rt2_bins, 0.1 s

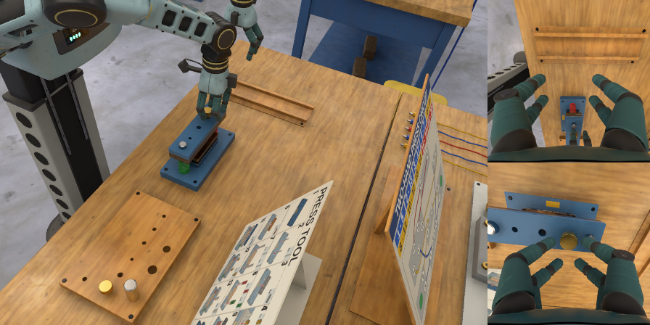R 437 49 138, 0 0 -100, -14 99 0, 36, tips 18 -26 130, 19 26 130, -19 16 128, -19 -17 129. L 398 263 191, 0 0 -100, 100 1 0, 66, tips 19 41 131, 19 -41 131, -19 -41 131, -19 41 131. Camera 791 -629 803, -24 62 -74, 90 43 7

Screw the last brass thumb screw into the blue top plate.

0 128 126 137 128 128 132 176 128 128 128 128 128 128 128 128 128 128 128 128 128 128 128 128 128 128 103 128 128 128 128 128 128 128 128 128 128 128 128
